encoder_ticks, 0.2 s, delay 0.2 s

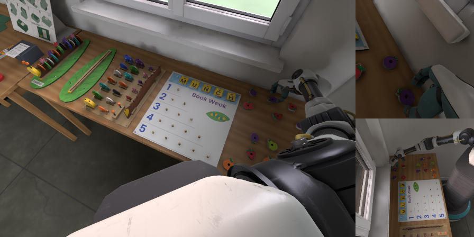R joints 13 53 43 75 -41 -35, 362 -700 799, 0 0 -100, 97 -25 0, 47, tips 15 16 124, 24 78 125, 6 78 125, -10 40 66, -21 39 59. Torso joints 412. Base. Camera 56 -31 1497, 46 -18 -87, -36 -93 0
2199,2656,2536,2904,1579,1647,47,15,16,124,24,78,125,6,78,125,-10,40,66,-21,39,59,412,0,0,2048

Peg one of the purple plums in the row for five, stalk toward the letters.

2191,2652,2546,2889,1589,1676,47,15,16,124,24,77,125,6,78,125,-10,40,66,-21,39,59,412,0,0,2048
